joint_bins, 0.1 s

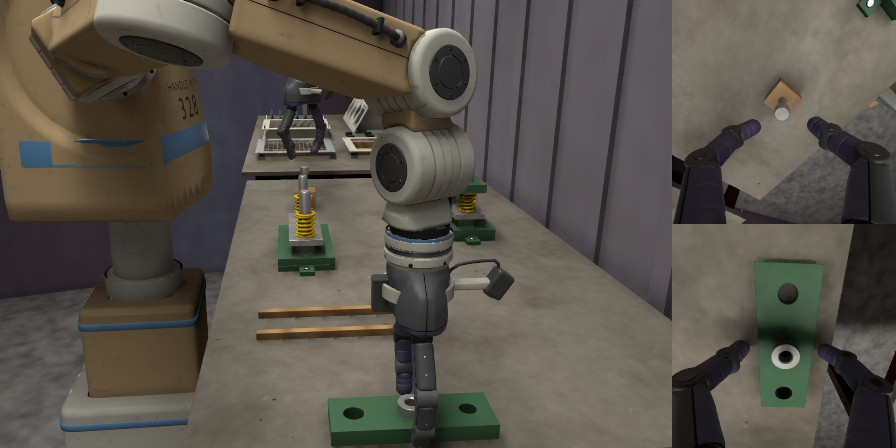R joints 120 67 -135 97 -70 8 -150, 344 -498 20, 0 0 -100, -5 -100 0, 68, tips 0 -43 146, 0 42 146. L joints 133 43 -120 136 -69 20 -141, 290 279 126, 0 0 -100, -77 -64 0, 46, tips 0 31 146, 0 -31 146. Torso joints 481. Base. Camera 214 -995 360, 11 95 -30, 99 -11 0

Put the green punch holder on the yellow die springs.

127 128 128 127 129 128 128 137 128 128 128 128 128 128 128 128 128 128 128 128 128 93 128 128 128 128 128 128 128 128 128 128
